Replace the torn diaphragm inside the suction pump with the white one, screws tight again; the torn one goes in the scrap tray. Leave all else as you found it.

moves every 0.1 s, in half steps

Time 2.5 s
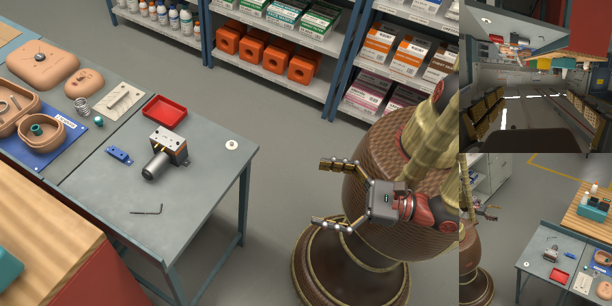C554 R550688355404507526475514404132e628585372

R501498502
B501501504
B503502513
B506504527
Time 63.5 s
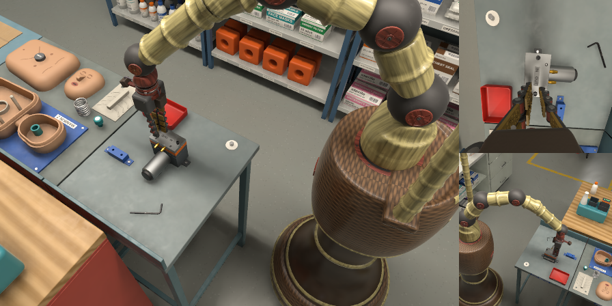C554 R443726433500600500455500411016e526592415

hold
R504496502500508500500
R502496499500548500500
R500496497500592500500
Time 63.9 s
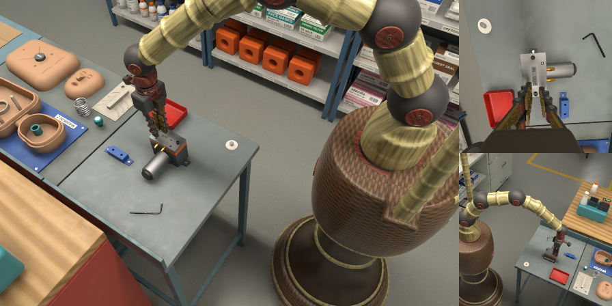C554 R443726433500600500442500418016e526592415

R497496497500614500500
R497496497500618500500
R496496498500616500500
R496496501500616500500
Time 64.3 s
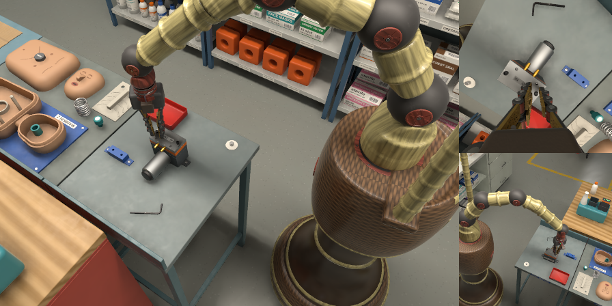C554 R442726432500600500400500501016e525593414

R497496503500616500500
R497496503500616500500
R498496504500618500500
R499498506500618500500
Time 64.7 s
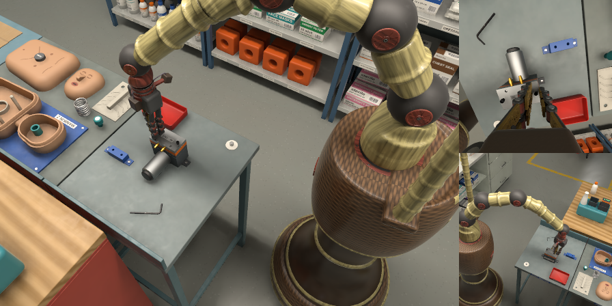C554 R441726433501600500429500570016e524593415

R501498507500616500500
R502496506500616500500
R502496506501618502500
R503496507501618502500
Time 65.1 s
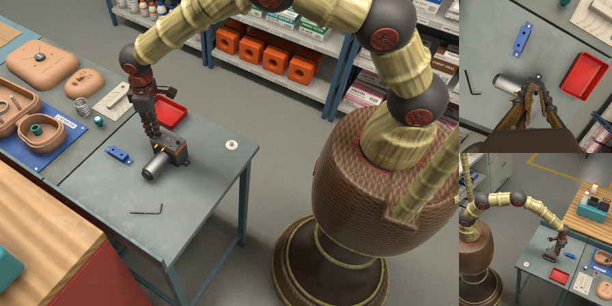C554 R441726434500600500519500598016e524594415

R505496506498616501500
R505496506498616501500
R508496507500616500500
R509496505500616500500
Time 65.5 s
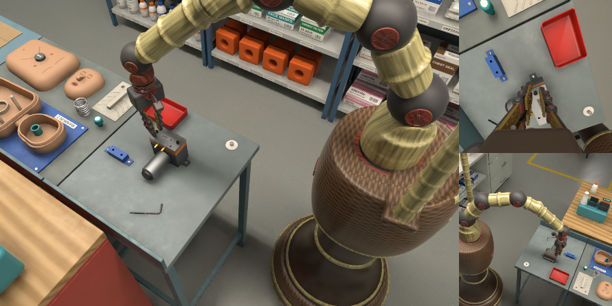C554 R441726435500600500587500549016e525593416

R510496502500618500500
R508496501500618500500
R508496501500616500500
R507498499498616501491
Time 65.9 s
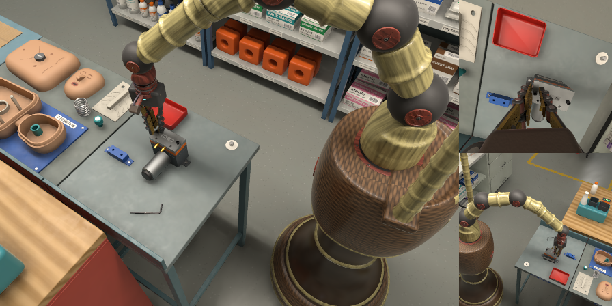C554 R443726435500600500594500465016e525593416

R509498498498616501500
R509496498500608500500
R506494498500568500500
R502496499500526500500
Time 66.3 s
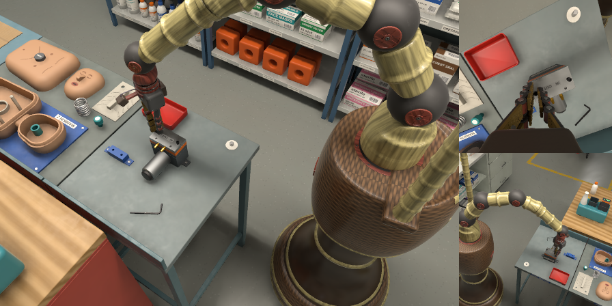C554 R443726435500600500556500417008e526592416

hold
R503496500
R503496500500498500497
hold
hold
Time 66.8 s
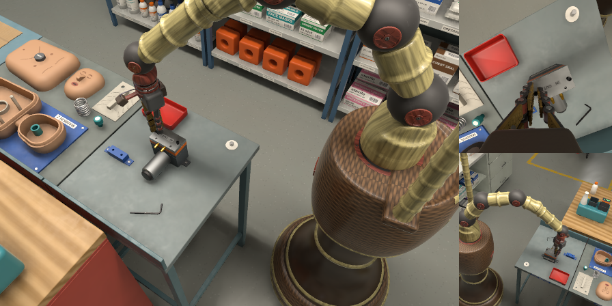C554 R443726435500600500555500416008e526592416

R501496502500452500500
R500496503500404500500
R497496503500384500500
R498496501498382501500
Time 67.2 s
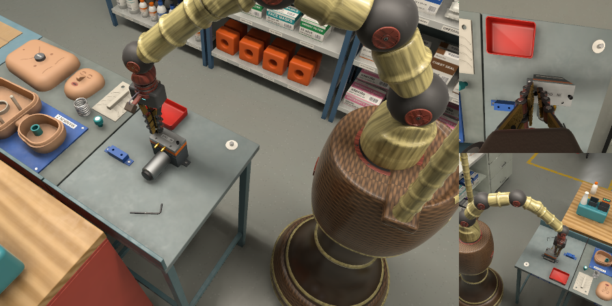C554 R442726436501600500595500468008e525593416

R497496500498382501500
R497496500500382500500
R497496497500382500500
R499496496500382500500
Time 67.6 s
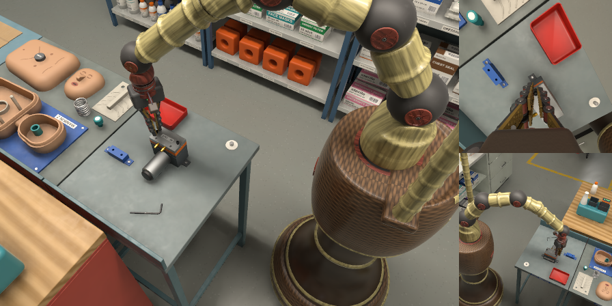C554 R441726436500600500585500552008e525593416

R501496494500382500500
R501496494500382500500
R502496493499382498500
R504496492499382498500
